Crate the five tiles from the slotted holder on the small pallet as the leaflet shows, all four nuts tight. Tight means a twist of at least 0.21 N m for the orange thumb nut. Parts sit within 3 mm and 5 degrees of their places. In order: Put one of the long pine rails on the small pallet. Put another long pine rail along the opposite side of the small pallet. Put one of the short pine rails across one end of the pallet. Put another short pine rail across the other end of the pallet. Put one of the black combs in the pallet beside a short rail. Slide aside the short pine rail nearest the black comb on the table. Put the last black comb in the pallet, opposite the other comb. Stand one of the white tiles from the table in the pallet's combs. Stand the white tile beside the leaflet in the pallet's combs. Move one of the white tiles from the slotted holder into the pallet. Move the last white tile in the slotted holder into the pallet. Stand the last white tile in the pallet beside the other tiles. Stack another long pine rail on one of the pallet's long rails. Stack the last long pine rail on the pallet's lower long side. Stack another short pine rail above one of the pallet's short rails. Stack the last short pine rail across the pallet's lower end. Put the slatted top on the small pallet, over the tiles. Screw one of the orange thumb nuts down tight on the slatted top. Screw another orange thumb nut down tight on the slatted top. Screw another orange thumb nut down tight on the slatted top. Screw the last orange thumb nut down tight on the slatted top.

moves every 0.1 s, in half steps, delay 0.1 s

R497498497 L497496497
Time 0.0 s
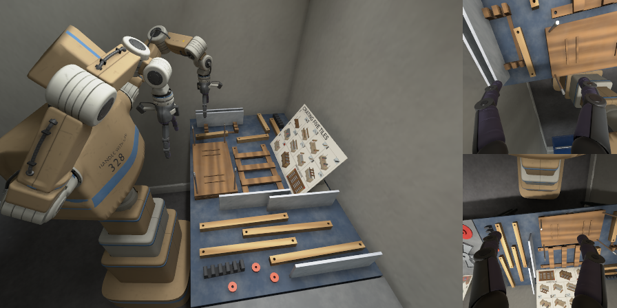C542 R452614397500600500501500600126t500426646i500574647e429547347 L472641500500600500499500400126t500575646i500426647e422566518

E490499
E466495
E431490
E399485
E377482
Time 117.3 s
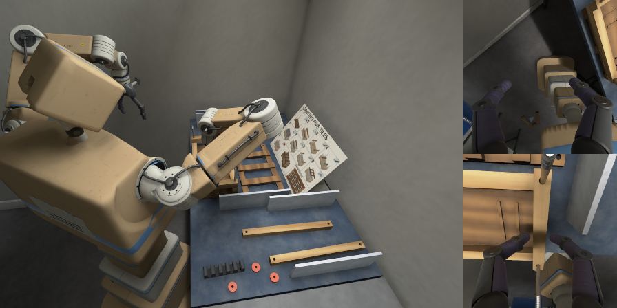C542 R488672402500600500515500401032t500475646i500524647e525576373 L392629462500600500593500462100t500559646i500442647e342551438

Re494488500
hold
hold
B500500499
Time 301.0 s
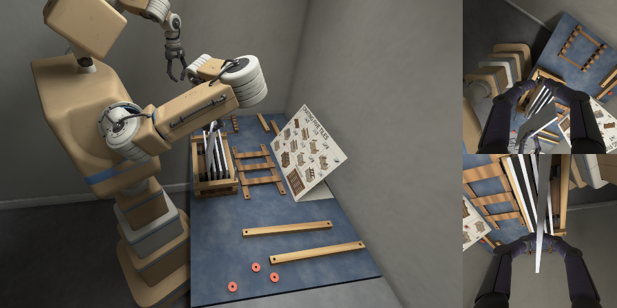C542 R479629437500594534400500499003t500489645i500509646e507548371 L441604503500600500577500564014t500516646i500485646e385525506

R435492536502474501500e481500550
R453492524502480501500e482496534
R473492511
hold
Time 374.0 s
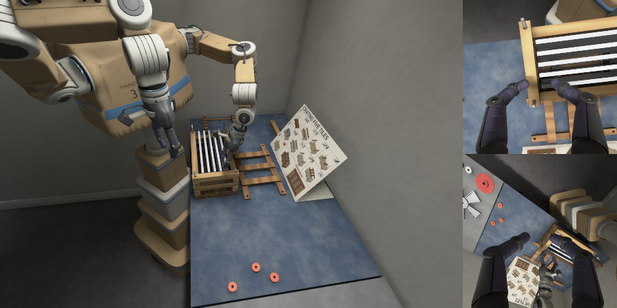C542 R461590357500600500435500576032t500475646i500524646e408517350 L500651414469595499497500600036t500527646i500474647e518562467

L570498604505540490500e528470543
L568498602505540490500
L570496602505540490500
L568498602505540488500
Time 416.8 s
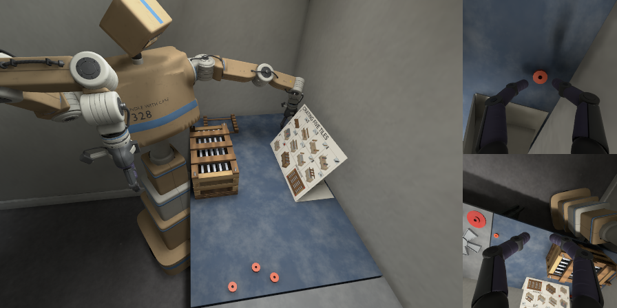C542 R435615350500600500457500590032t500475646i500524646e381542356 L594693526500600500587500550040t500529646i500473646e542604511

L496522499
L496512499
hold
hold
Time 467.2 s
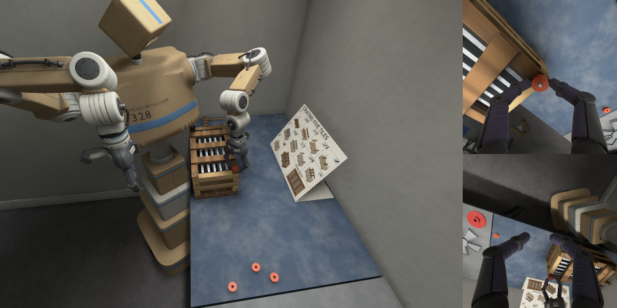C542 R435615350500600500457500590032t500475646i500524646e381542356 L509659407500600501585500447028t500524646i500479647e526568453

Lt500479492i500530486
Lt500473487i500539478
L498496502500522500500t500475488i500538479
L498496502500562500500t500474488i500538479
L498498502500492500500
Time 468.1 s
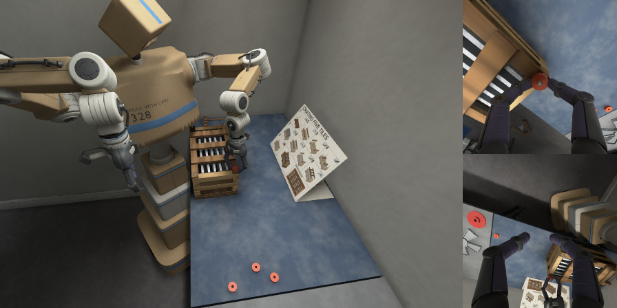C542 R435615350500600500457500590032t500475646i500524646e381542356 L509659406500600501584501445022t500520645i500482646e526568453

L501498506500516500500
L501498506500530500500
L501498506500538500500
L503498508500540498500
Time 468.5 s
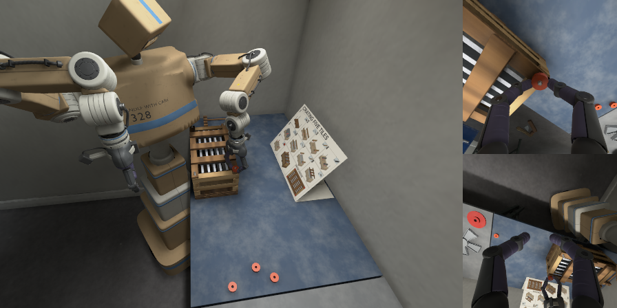C542 R434615350500600500457500590032t500475646i500524646e381542356 L509659406500600500576501435021t500519645i500482646e526568453

L503498508500542498500
L505498507500538500500
L505498507500524500500
L503498506500512500500
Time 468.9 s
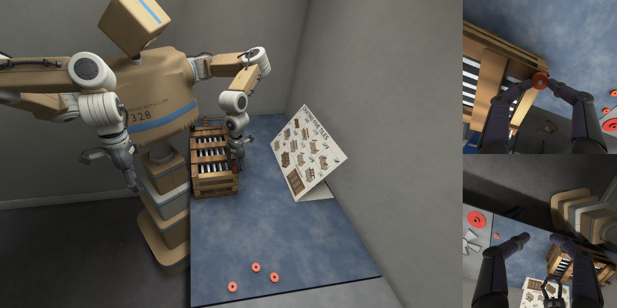C542 R434615350500600500457500590032t500475646i500524646e381542356 L509659406500600500556500417021t500519645i500482646e526567453

hold
hold
L503498504500514500500e493490497
L503498504500528500500
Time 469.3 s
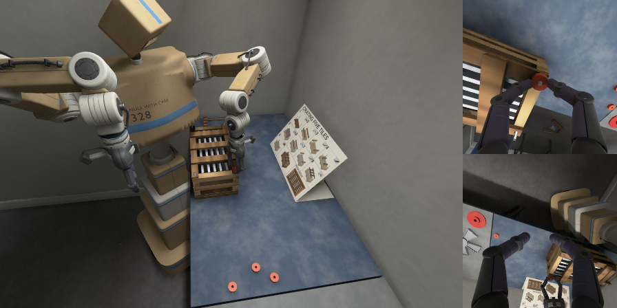C542 R435615350500600500457500590032t500475646i500524646e381542356 L509659406500600500554500416021t500519645i500482646e526566453

L501496504500536498500
L501498504500534498500
L500498502500524500500
hold
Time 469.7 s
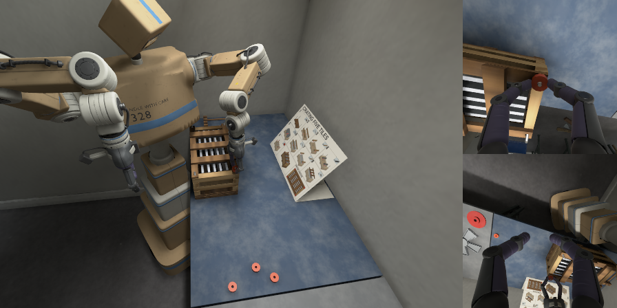C542 R435615350500600500457500590032t500475646i500524646e381542356 L509659407500600500535500406021t500519645i500482646e525564453

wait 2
Lt500487495i500520492
Lt500501500i500501500
Lt500502500i500498500
Lt500504500i500497500
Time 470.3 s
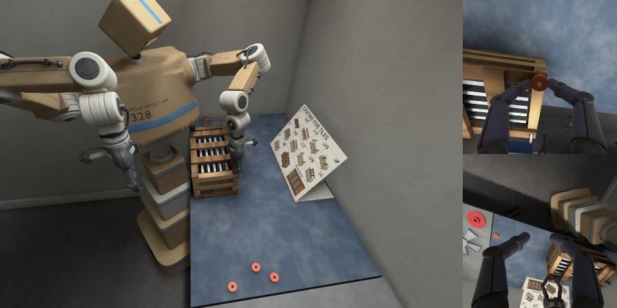C542 R435615350500600500457500590032t500475646i500524646e381542356 L509659407500600501533501406025t500521645i500479646e525564453

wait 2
Lt500499500
Lt500499500
hold
Lt500502500i500498500
Lt500503501
Li500498500
hold
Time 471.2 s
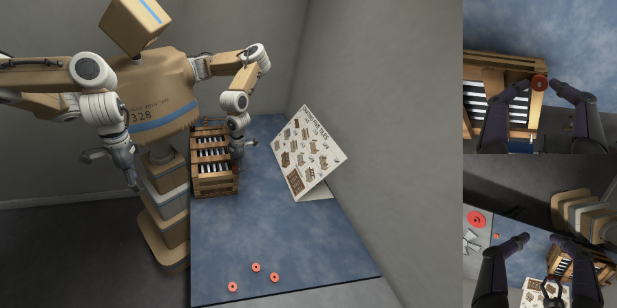C542 R435615350500600500457500590032t500475646i500524646e381542356 L509659407500600500532500405034t500525646i500475646e525564453

Li500499500
hold
L499498504
hold
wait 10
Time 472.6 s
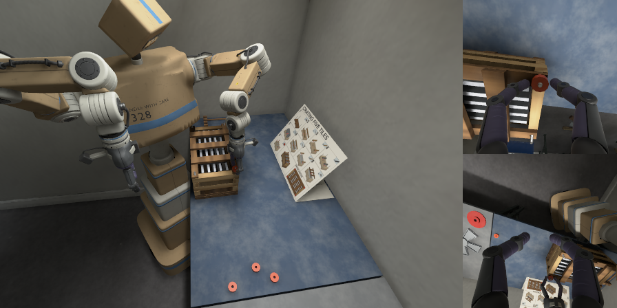C542 R435615350500600500457500590032t500475646i500524646e381542356 L509659407500600500532500405034t500525646i500475646e525564453

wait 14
E498500
E485500
E458500
E423500
E390500
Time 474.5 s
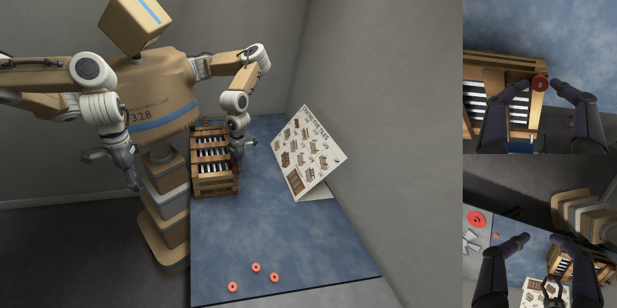C542 R435615350500600500457500590032t500475646i500524646e381542356 L509659407500600500532500405034t500525646i500475646e525564453

E368500
E360500
E369500
E393500
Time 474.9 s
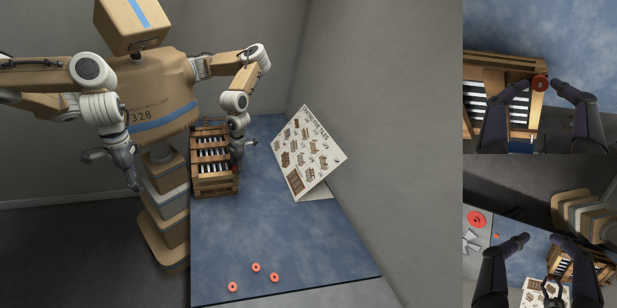C542 R435615350500600500457500590032t500475646i500524646e381542356 L509659407500600500532501405034t500525646i500475646e525564453

E428500
hold
hold
hold
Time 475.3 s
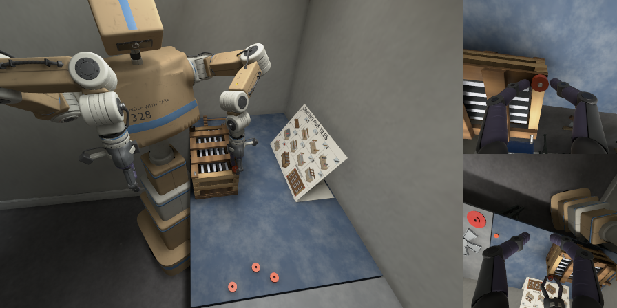C542 R435615350500600500457500590032t500475646i500524646e381542356 L509659407500600500532500405034t500525646i500475646e525564453

hold
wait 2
L499480502
L498462504
L500440504
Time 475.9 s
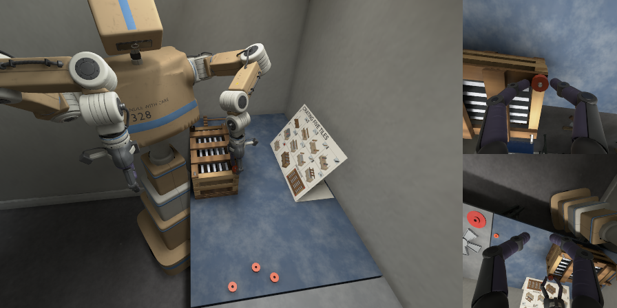C542 R435615350500600500457500590032t500475646i500524646e381542356 L509657407500600500532500405034t500525646i500475646e525562454

L502426510
L505408516
L509398525
L511394531500500500500e480430544
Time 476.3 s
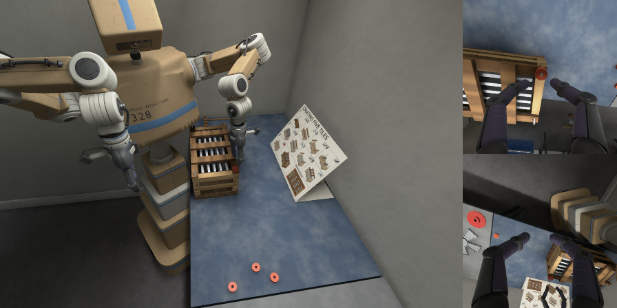C542 R435615350500600500457500590032t500475646i500524646e381542356 L510641409500600500532500405034t500526646i500475646e524552461

L510394532e472426546
L511394531e464428544
L510400528e462440539
L506436519
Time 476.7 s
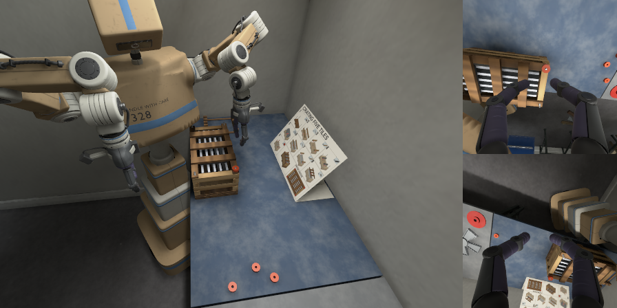C542 R435615350500600500457500590032t500475646i500524646e381542356 L513620415500600499532499405034t500526646i500475646e518538471

hold
L501496503
hold
hold
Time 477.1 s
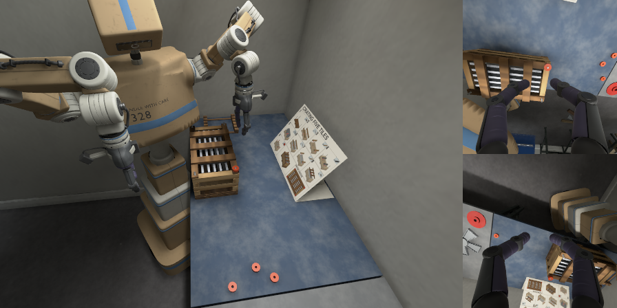C542 R435615350500600500457500590032t500475646i500524646e381542356 L514614416500600500532500405034t500526646i500475646e516536472

L496498503 B500498505
B500495513
B500492523
B500489533
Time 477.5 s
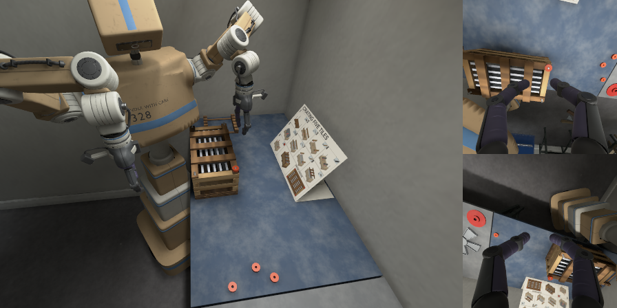C542 R436615350500600500455500589032t500475646i500524646e383542354 L514614418500600500535500406034t500526646i500475646e514536474

B501485543
B501481552
B501478560
B502477566
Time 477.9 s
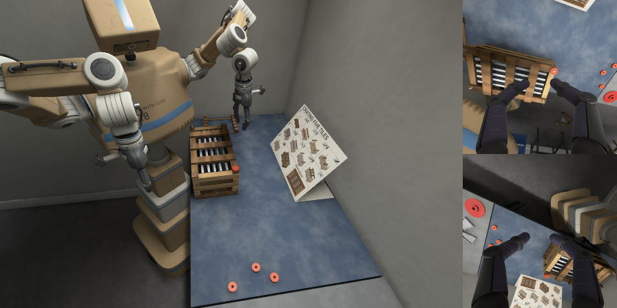C542 R445615349500600500444500583032t500475646i500524646e393542346 L513614427500600500546500411034t500526646i500475646e506536483

B502474574
B502473577
B502471582
B502470584
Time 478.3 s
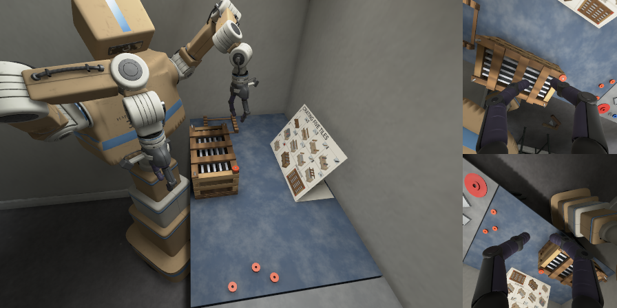C542 R460615351500600500428500569032t500475646i500524646e410542336 L510614440500600500564500423034t500526646i500475646e490536495

B502469587
B503470585
B503470586
B502471583
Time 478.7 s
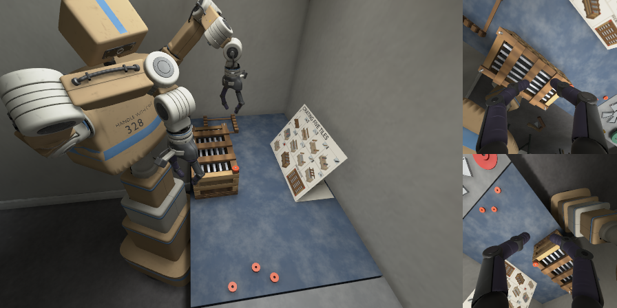C542 R475615356500600500413500550032t500475646i500524646e431542330 L502614455500600500581500441034t500526646i500475646e470536504

B502471581
B502473576
B502475570
B501478563
